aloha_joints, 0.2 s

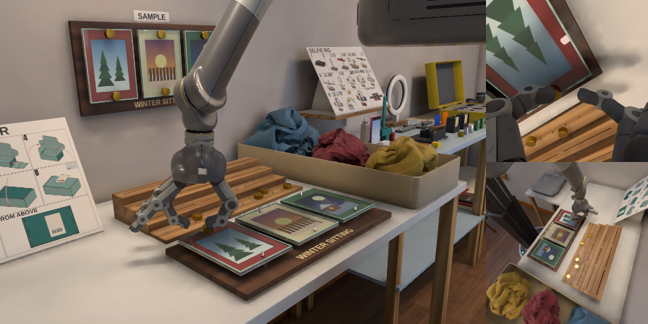R joints 35 78 39 110 90 -40 -132, 518 25 54, 6 4 -100, 79 61 8, 30, tips 0 -28 158, 30 124 157, 0 25 160, -30 124 157. Torso joints 985. Camera 15 666 401, 50 -83 -25, -86 -51 -3
[0.612, 1.358, 0.675, 1.918, 1.569, -0.697, -2.296, 0.20, 0.000, -0.028, 0.158, 0.030, 0.124, 0.157, 0.000, 0.025, 0.160, -0.030, 0.124, 0.157, 0.985]

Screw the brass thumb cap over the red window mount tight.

[0.612, 1.350, 0.677, 1.906, 1.598, -0.691, -2.337, 0.22, 0.000, -0.032, 0.160, 0.030, 0.124, 0.157, 0.000, 0.026, 0.160, -0.030, 0.124, 0.157, 0.985]
